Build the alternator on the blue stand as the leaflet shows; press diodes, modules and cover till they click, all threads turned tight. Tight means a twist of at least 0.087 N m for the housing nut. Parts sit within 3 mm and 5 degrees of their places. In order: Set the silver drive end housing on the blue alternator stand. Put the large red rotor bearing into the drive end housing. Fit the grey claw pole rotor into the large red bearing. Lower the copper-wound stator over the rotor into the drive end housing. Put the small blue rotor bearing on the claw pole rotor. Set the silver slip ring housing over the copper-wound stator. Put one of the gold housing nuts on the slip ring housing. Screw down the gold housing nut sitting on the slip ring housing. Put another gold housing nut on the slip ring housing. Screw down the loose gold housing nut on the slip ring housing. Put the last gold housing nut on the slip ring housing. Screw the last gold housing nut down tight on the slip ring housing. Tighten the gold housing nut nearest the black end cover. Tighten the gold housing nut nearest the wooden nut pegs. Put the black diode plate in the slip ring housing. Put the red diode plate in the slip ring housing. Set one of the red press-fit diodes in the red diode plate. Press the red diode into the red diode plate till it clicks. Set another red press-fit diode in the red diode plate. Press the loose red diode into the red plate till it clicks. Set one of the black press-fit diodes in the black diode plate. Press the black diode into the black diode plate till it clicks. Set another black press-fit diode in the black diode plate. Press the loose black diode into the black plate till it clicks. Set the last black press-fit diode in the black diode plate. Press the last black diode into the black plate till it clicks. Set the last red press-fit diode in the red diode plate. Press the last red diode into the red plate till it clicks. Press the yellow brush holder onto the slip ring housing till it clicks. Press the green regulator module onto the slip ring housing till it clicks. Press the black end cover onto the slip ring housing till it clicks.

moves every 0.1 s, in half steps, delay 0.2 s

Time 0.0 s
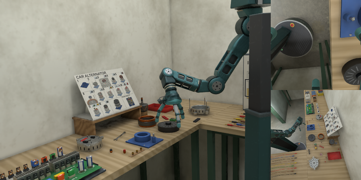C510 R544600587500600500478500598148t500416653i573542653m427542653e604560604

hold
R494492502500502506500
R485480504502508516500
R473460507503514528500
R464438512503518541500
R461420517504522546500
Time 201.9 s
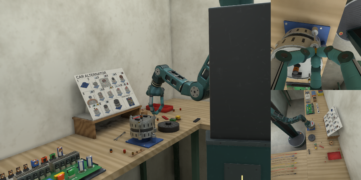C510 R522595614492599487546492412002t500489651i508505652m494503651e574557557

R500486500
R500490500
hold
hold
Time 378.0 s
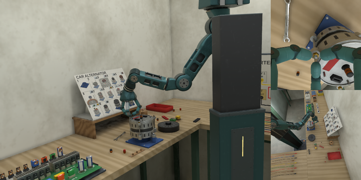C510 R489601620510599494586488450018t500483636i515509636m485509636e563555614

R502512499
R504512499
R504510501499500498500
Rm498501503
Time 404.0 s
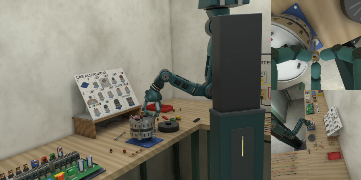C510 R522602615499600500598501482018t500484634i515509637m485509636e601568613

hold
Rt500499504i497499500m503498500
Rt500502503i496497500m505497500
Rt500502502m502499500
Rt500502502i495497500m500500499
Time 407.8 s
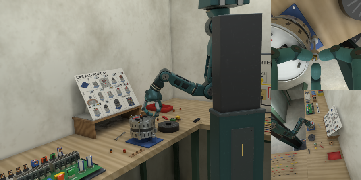C510 R522602615500600500598500481018t500485635i514508636m482510636e600568613

Rt500497503
Rt500497503
Rt500497504
Rt500499503i498499500m502499500
Rt500502503i496497500m504498500
hold
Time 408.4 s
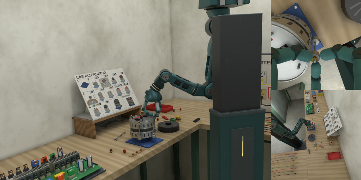C510 R522602615499600500598501482017t500485634i515509636m485509636e601568613

Rt500502502i496497500m500500499
Rt500502502i496497500m499500500
Rt500502502i496497500
Rt500502502i495497500
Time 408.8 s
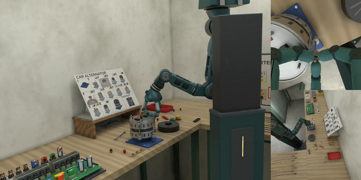C510 R522602615499600500598501482011t500488635i511506637m486508636e601568613

Rt500497502i495497500
Rt500502499i495497495m506496496
Rt500511492i484491483m518490485
Rt500519484i476486470m526485473
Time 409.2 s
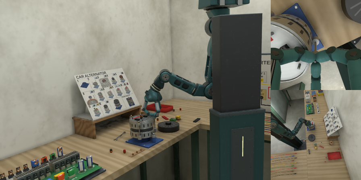C510 R522602615499600500598501482006t500489635i506504637m486508636e601568613

Rt500521482i474485467m528484469
R502508499499506498500
R504508499499528498500
R503508497499554498500
R503506495499566498500
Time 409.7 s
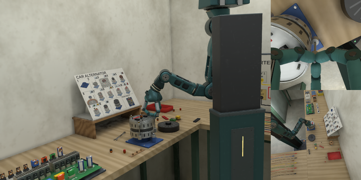C510 R522602615499600500596501474006t500490635i506503636m486508636e601568613

R501506496501570498500
R501506496501570498500
R500506494501570498500
R500506494500572500500
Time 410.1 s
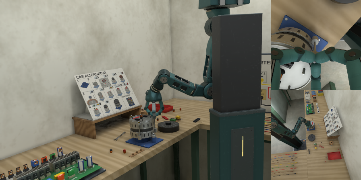C510 R523602615500600500573500432005t500490635i506503636m487508636e596568611

R498506494500568500500t500521480i475485468m528483470
R497508497502544499500
hold
Rt500523477i475485469m526484471
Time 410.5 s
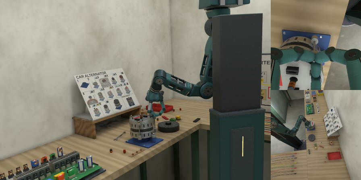C510 R523602614499600499540500408006t500488637i506503636m487507636e591567609

R496510501501508496500
hold
hold
R496504501t500519483i480488478m521487480
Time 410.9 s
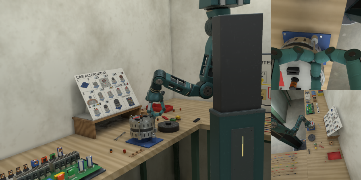C510 R523602614499600499540500408006t500488637i506503636m488507636e591567609

R496498501501502498500t500507495i492495494m508495494
R497494503501468498500t500499500i501500500m499500500
R497490503500428500500t500498500m499501500
R492490502495408514500t500497500i502501500m498501500
R494498500492406523500t500496500i502501499m497502500
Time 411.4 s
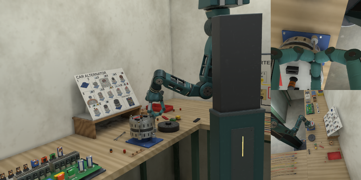C510 R523601614501600500556499417006t500488636i506504637m488507636e594568610

R496504501492416517500t500496500i509505499m496503500
R498508501496430507500i509505499m497501500
R498512501499458502500i507504500m500500501
R499516498500484500500i502501501
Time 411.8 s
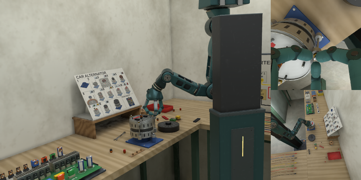C510 R521601614492599492595505469015t500483637i511506636m484509636e604569613

Rm501499500
R503510497
Rt500498503
Rt500498504
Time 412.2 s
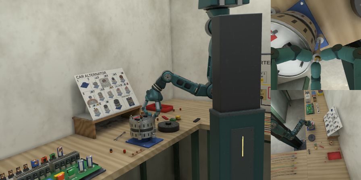C510 R521602614491599491598507482018t500484634i515509637m485509637e605569613

Rt500500503i497499500m502499500
Rt500502503i496497500m504498500
Rt500502502i499500500
Rt500502502m504498500
Rt500502502m500500499
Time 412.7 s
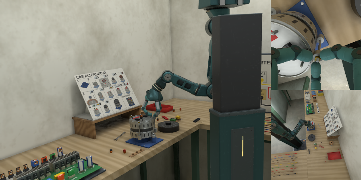C510 R520602614491599491598507482014t500486635i515508638m487507636e605569613

Rt500502502m499500500
Rt500502502
R504510499t500502502
Rt500502502
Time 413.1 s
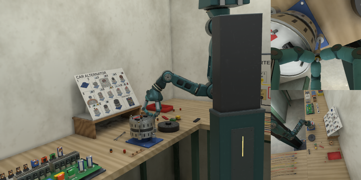C510 R521602614491599491598507482011t500490634i515509637m488507636e605569613

hold
Rt500501500i493496495m506496496
Rt500509493i481489484m518490485
Rt500516485i472484471m526485473
Rt500518483i470483467m528484469
R506508498499504498500
R504508499499520498500
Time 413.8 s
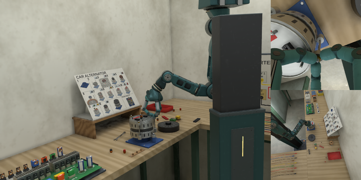C510 R521602614491599491598507482009t500493634i515509637m488507636e605569613

R504508499499536498500
R504508499499546498500
R504508499499548498500
R503508497499548498500
